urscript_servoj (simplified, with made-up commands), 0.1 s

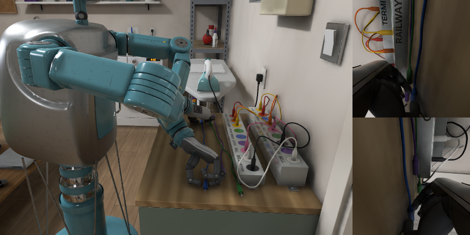R joints 98 26 -125 113 -144 108 -92, 481 -258 2, -1 -73 -68, 99 -8 7, 10, tips 16 29 106, 17 65 108, 7 43 74. L joints 96 15 -123 109 39 -111 90, 480 191 6, 5 73 -68, -100 -2 -9, 9, tips 17 -29 106, 18 -64 107, 6 -43 74. Torso joints 245. Base. Camera 445 -842 436, -7 93 -37, 100 7 0
right: servoj([1.7047, 0.4475, -2.1852, 1.9720, -2.5110, 1.8765, -1.6046])
right: rq_move(229)
right: set_thumb([0.016, 0.029, 0.106])
right: set_index([0.017, 0.065, 0.108])
right: set_middle([0.007, 0.043, 0.074])
left: servoj([1.6800, 0.2646, -2.1410, 1.9080, 0.6781, -1.9338, 1.5631])
left: rq_move(230)
left: set_thumb([0.017, -0.029, 0.106])
left: set_index([0.018, -0.064, 0.107])
left: set_middle([0.006, -0.043, 0.074])
set_torso([0.245])
set_base([0.000, 0.000, 0.0000])

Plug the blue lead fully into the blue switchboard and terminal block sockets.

right: servoj([1.7031, 0.4482, -2.1879, 1.9671, -2.5135, 1.8696, -1.6064])
right: set_thumb([0.018, 0.029, 0.107])
right: set_index([0.018, 0.065, 0.108])
right: set_middle([0.006, 0.044, 0.074])
left: servoj([1.6741, 0.2653, -2.1453, 1.8971, 0.6832, -1.9160, 1.5503])
left: set_index([0.017, -0.064, 0.108])
left: set_middle([0.006, -0.044, 0.074])
set_base([0.000, 0.000, -0.0002])
